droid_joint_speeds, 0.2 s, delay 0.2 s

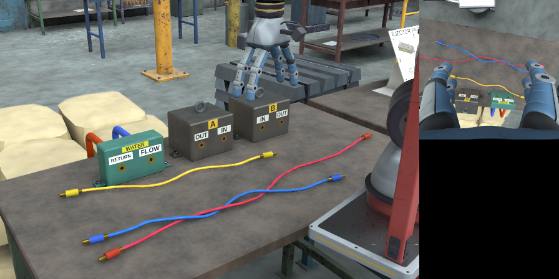R joints -23 -10 129 0 61 -67, 541 125 1177, 0 0 -100, 0 100 0, 126, tips 18 -74 147, 18 74 147, -18 74 147, -18 -74 147. Torso joints 472. Camera -84 912 1490, 65 -64 -40, -70 -71 -1

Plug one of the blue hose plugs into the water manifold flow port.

[0.00, 0.00, 0.00, 0.00, 0.00, 0.00, 0.00, 0.000, 0.000, 0.000, 0.000, 0.000, 0.000, 0.000, 0.000, 0.000, 0.000, 0.000, 0.000, 0.000]
